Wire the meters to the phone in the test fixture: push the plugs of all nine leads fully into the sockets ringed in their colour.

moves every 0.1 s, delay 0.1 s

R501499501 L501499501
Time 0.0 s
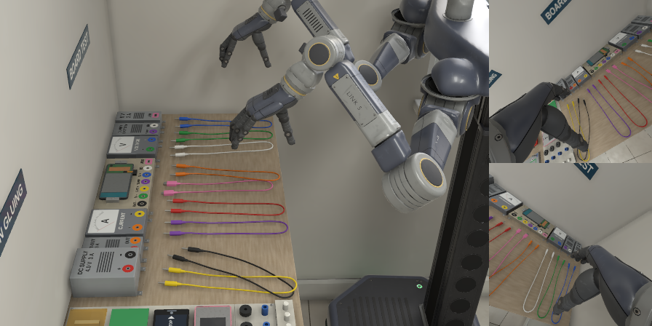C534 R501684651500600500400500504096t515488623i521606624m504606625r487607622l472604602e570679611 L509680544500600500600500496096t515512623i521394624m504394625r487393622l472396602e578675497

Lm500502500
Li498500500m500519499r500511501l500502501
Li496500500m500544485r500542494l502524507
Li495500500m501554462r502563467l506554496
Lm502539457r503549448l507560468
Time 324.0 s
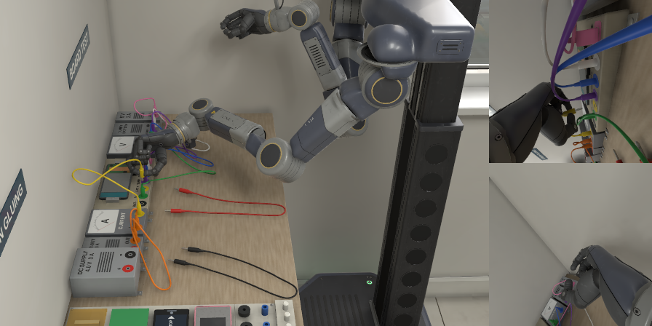C534 R484669666412542479477500597010t518529607i518565608m507543574r490540566l479539559e568715626 L434733587478547414598515484000t517464606i518444608m506455563r490457556l478459551e521708567

hold
hold
L501507501497500500500
L502514502494499499500
L502513502495499499500
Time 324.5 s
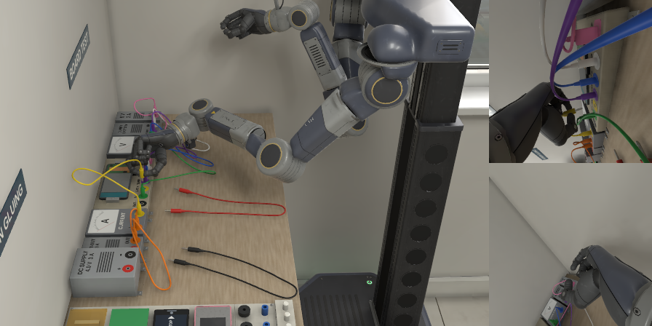C534 R484669666412542479477500597010t518529607i518565608m507543574r490540566l479539559e568715626 L434735587479545413598514483000t517464606i518444608m506455563r490457556l478459551e521708568

L501508501497500499500
L501506499
L501506499t501492496i501508496
L502506500t502490495i502509495
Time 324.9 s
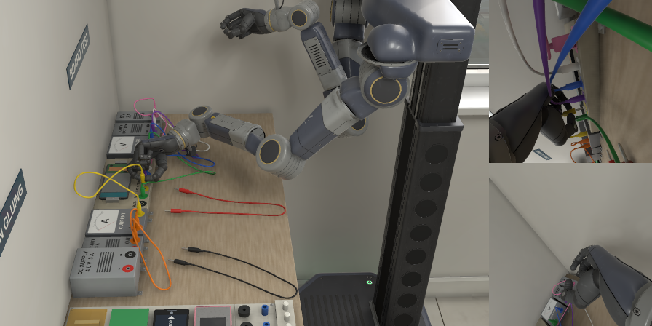C534 R484668667412542479477500597010t518529607i518565608m507543574r490540566l479539559e568714626 L434737588479542411598512483000t517464606i518444608m506455563r490457556l478459551e521707569

L502505501t502489494i502510494
L501504498t502488493i503511493
L500503494t502486493i503513493
L501503495t502486493i500513492
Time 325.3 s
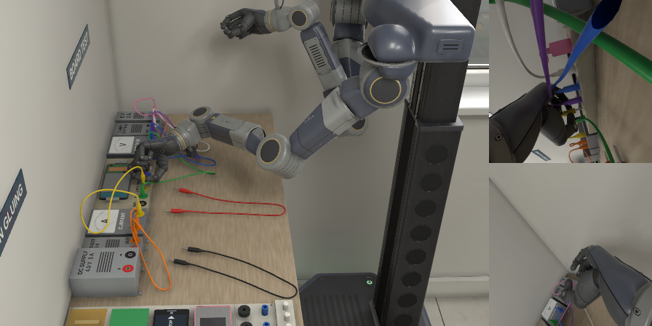C534 R484669667412542479477500597010t518529607i518565608m507543574r490540566l479539559e568715626 L434739588479542412598513483000t517464606i524444607m506455563r490457556l478459551e521707570

L502504499
L503505499
L502505497498499500500
hold
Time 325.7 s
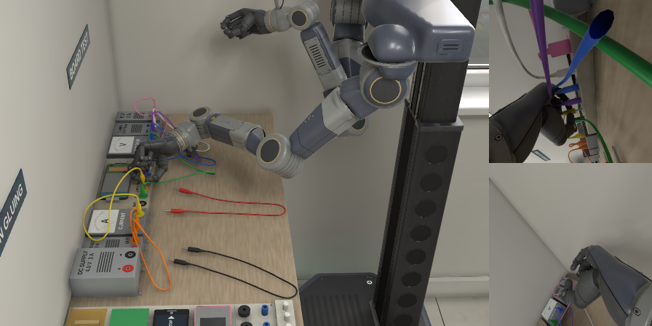C534 R484669667412542479477500597010t518529607i518565608m507543574r490540566l479539559e568715626 L434739589479542412598513483000t516464606i520444608m506455563r490457556l478459551e521707571

hold
L502495496
L502488496
L501489497
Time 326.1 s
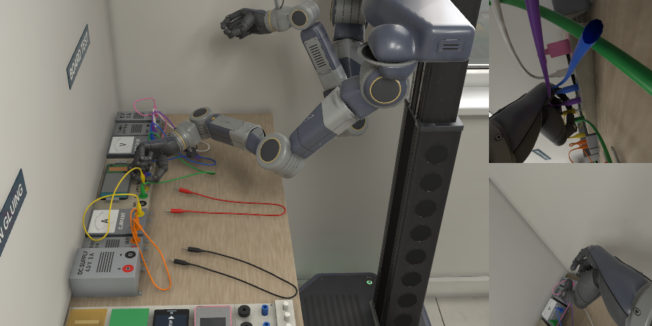C534 R484669667412542479477500597010t518529607i518565608m507543574r490540566l479539559e568715626 L434738588480542411598513483000t516464606i520444608m506455563r490457556l478459551e521707570

L501493499t502488493i501512493
Lt502492496i500508496l500499499
Lt502494497i499506497
hold
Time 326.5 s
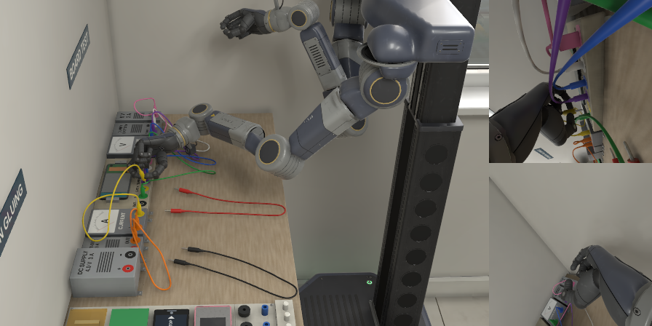C534 R484669666412542479477500597010t518529607i518565608m507543574r490540566l479539559e568714626 L434735588480541411598512484000t516464606i521444608m506455563r490457556l478458551e521707570

hold
Lt501493497
hold
L501501500501500503500
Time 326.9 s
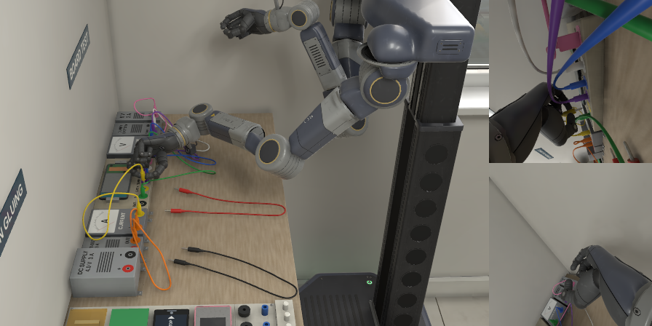C534 R484669666412542479477500597010t518529607i518565608m507543574r490540566l479539559e568714626 L434735588480541411598512483000t517464606i518444608m506455563r490457556l478458550e521707570

L501504498501500508500
L501505497501500509500
L501504498501500507500
L501504499501500505500
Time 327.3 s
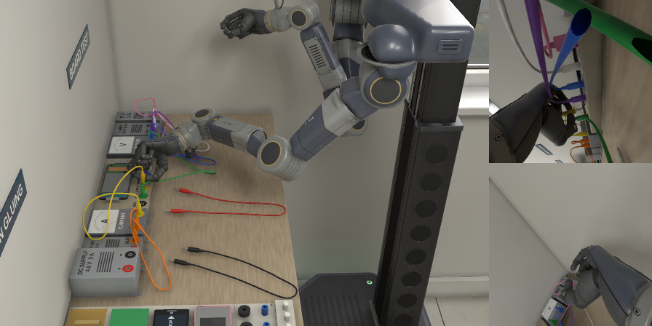C534 R484669666412542479477500597010t518529607i518565608m507543574r490540566l479539559e568715626 L434737587476540412596521484000t517464606i518444608m506455563r490457556l478458550e522708569

L500504499
L501503500
L502502502
L502502501t502491496i502508496l500500501
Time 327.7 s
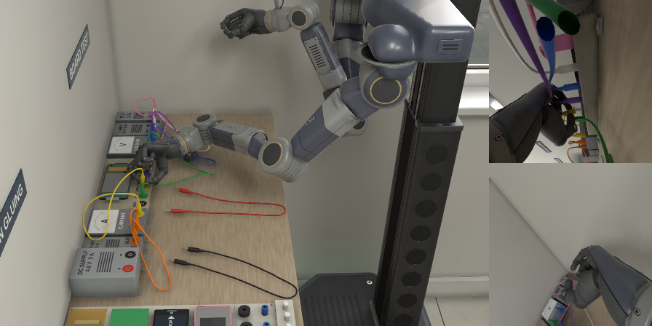C534 R484668667412542479477500597010t518529607i518565608m507543574r490540566l479539559e568714626 L434738587474540412595526484000t517464606i518444608m506455563r490457556l478458550e522709569

L500502498t502490495i502509495
Lt502489495i502510494
L501502500t502487494i501512493
L502503501t503486493i502513492
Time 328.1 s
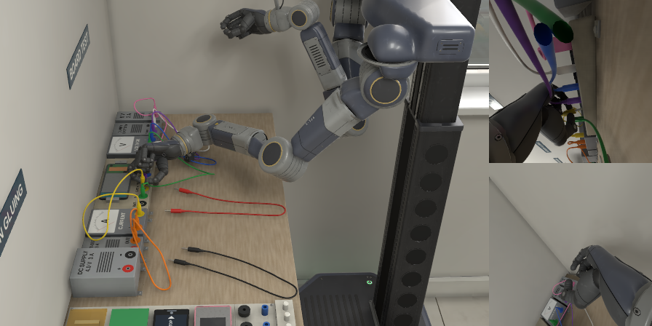C534 R484669667412542479477500597010t518529607i518565608m507543574r490540566l479539559e568715626 L434739587474540412595525484000t517464606i520444608m506455563r490457556l478458551e522709570

Lt503486492
L502503500i499513492
hold
hold
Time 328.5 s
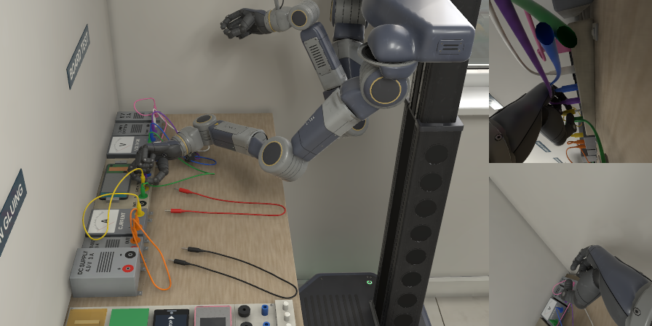C534 R484668666412542479477500597010t518529607i518565608m507543574r490540566l479539559e568715626 L434740588475541412595526484000t515463606i519444608m506455563r490457556l478458551e522709570

L501502500502501498500t504483490i503516490
L502501501504501497500t506477485i505521485
L502501502503501498500t506477484i505522484
L502502502502502498500t506477484
